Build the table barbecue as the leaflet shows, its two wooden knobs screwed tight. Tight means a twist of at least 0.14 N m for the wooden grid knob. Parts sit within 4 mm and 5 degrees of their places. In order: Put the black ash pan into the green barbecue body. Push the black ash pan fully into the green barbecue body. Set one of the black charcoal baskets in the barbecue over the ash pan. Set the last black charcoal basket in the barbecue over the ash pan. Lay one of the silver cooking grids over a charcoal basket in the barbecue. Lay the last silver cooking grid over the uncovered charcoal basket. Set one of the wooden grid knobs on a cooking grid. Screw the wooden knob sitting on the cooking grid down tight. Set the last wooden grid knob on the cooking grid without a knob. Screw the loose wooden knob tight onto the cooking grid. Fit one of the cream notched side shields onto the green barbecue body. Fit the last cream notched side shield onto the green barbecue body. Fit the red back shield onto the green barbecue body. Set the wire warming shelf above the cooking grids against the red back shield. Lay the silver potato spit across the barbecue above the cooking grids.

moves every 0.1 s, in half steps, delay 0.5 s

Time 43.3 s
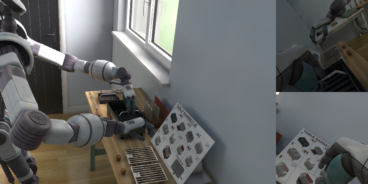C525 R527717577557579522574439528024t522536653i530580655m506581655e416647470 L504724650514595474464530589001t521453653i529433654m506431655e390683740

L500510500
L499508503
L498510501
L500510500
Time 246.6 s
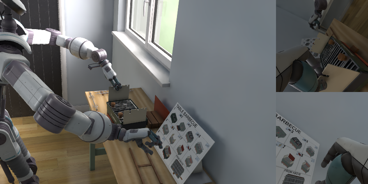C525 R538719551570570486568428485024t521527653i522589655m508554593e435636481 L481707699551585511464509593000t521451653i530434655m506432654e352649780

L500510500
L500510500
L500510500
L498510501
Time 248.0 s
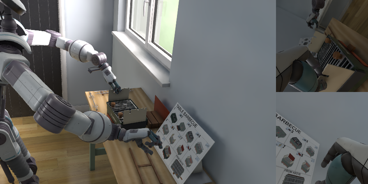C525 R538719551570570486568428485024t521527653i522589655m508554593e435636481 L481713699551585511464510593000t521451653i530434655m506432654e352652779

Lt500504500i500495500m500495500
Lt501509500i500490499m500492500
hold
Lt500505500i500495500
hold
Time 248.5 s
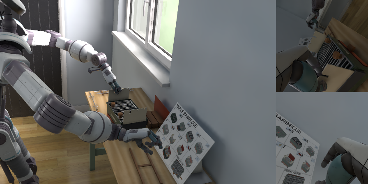C525 R538720551570570486568428485024t521527653i522589655m508554593e435636481 L481713699551585511464509593002t521453653i530432655m506431654e352652779

hold
hold
hold
hold
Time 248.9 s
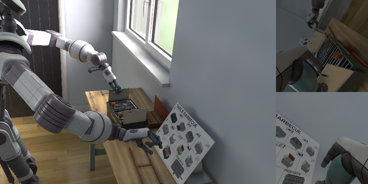C525 R538719551570570486568428485024t521527653i522589655m508554593e435636481 L481713699551585511464509593017t521460653i530423654m506423654e352652779

Rt501499501i500502501m500501501
Rt500490502i501511502m500499512
Rt500476502i503524502m498515539
Rt500468500i502531499m497551556
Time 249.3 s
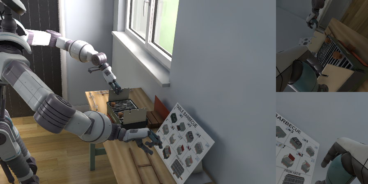C525 R538719551570570486568428485024t521527653i522589655m508554593e435636481 L481713699551585511464509593020t521462653i530422655m506422655e352652779

Rt501473498i507525498m498567546
Rt501482497i506516497m500552520
Rm500527501
Rt500496499m500514499
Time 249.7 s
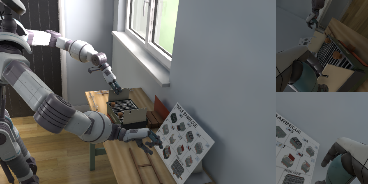C525 R538719551570570486568428485029t521524654i522593656m508553596e435636481 L481713699551585511464509593020t521462653i530422655m506422655e352652779

hold
hold
hold
R502494525502498503500t500503501i500494501m500496500 L500472500
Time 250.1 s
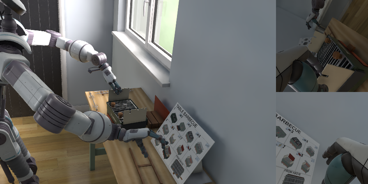C525 R538719551570570486568428485105t521492654i528625655m506610655e435636481 L481713699551585511464509593020t521462653i530422655m506422655e352652779

R504486553503496505500t500506501i500490501m500492500 L498442501
R506480570506494506500t500509501i500488501m500490500 L494418516497496499500e486460514
R506484570504494507500t500510500i500490500m500490500 L484422534494488499500e466460520
R507480572506492508500t500510500i500490500m500490500 L471454565489476498500
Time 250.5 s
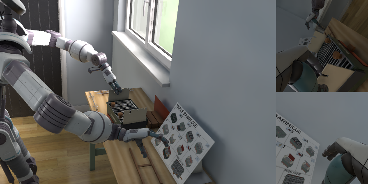C525 R538719551570570486568428485119t522487652i530630653m506630655e435636481 L481713699551585511464509593020t521462653i530422655m506422655e352652779

R507478572506492508500t500510500i500490500m500489500 L459494587483466497500
R505480573506490508500t500511500i500490500m500489500 L452522601481458496500
R505480573508490509500t500511500i500489500m500489500e525492524 L450522602481452493500
R506478570508490509500t500511500i500489500m500489500 L452522599482450490500
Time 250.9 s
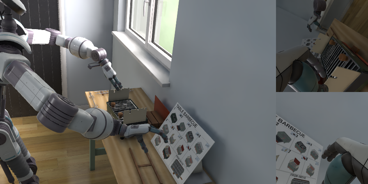C525 R539717560569572489570431485108t522493653i530619655m506622655e437636484 L481703700551585511463510592020t521462653i530422655m506422655e351648780

R507482565508490509500t500511500i500489500m500489500 L455522595481450489500
R508482559507490510500t500510500i500489500m500489500 L459520587482452488500e410520495
R506484556506492508500t500509500i500489500m500489500 L464518579484454487500e422522491
R505484552507492507500t500509500i500489500m500489500 L467518574486456486500
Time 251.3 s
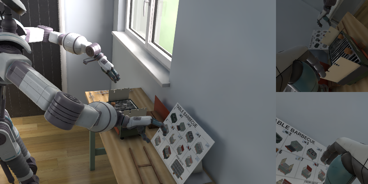C525 R540714573565576495575435486085t522504653i530608655m506610655e442636489 L474698713550586513447518583020t521462653i530422655m506422655e334646785

R503490551506492508500t500510500i500489500m500489500 L466522573487456487500
R507484551506492508500t500510500i500494500m500489500 L467518570488456486500
R506482553507492507500t500510500i500495500m500494500e519488521 L466516573487454484500
R506484556508490509500t500501499i500497499m500499499 L464520579488450482500
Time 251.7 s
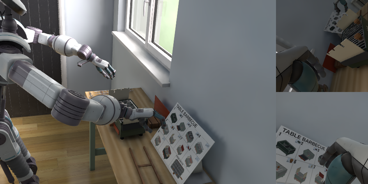C525 R541710590559580504580441489053t522519653i530592655m506594655e447634493 L464703736549585519422534552020t521462653i530422655m506422655e313650785

R506482560507490510500t500508498i500491498m500496499 L461522586488446479500
R507480562507490510500t499501500i500499500m500498500 L457524591490444478500e464538478
R507482569509488511500t499502501 L456526596492442477500e471540478
R509484571510488512500t500501501 L455524599493442476500e480544477
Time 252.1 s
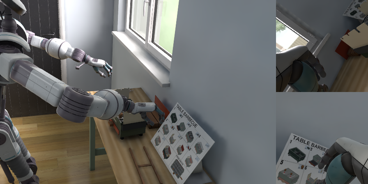C525 R542707601554583511584446491028t522531653i530579655m506580655e451634497 L457707752550583525414545522020t521462653i530422655m506422655e300655783

R507490572509488513500t501507498i500496499m500498499 L454528597495444477500
R509490571508488512500t500502500i500501500m500501500e525490538 L456526596496448479500
R510494573509488511500m500501500e525492541 L458526592498454479500
R510498573509488511500e524496544 L462524585501460483500
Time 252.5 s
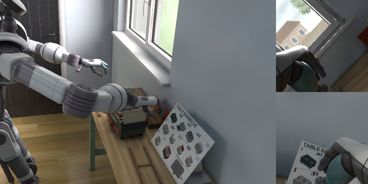C525 R543704613548586518588453495016t522538652i530573654m506576654e455632503 L449711769550579536419557486020t521462653i530422655m506422655e291662779

R510500573509488511500e523498545 L466520573501468487500
R510506573509488511500e524500547 L474516558500476493500
R510510570508490512500 L482514541499484496500
R510516570508490512500 L490508521
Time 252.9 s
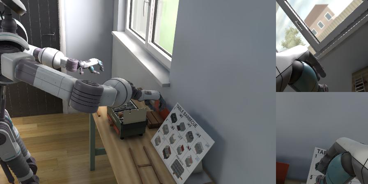C525 R544701629538588528592461500013t522541652i530573654m506575654e460630510 L439715790546574550441567455020t521462653i530422655m506422655e287670775

R511514572508490509500 L497502507502496499500
R510520570508490509500e519508554
R509524568508490509500e519506557
R511524567508490509500
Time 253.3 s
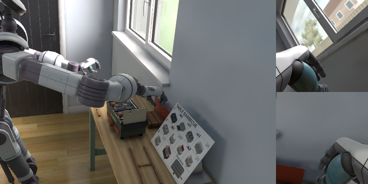C525 R546701644528589536594468505017t521539653i530576655m506576654e465629520 L432719806541570559460572443020t521462653i530422655m506422655e286675772

R509526568508490509500
R509528568506492508500
R509526568506492508500
R512524569507492507500e514508568
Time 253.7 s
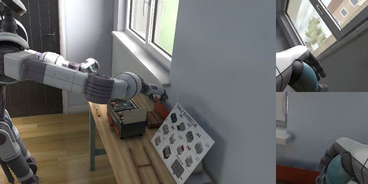C525 R547704657520589542596474510017t521540653i530576655m506576654e470631531 L431720809539569561463572442020t521462653i530422655m506422655e286677771

R515524567506492506500
R525524560505494504500
R536522551505496504500
R542518535
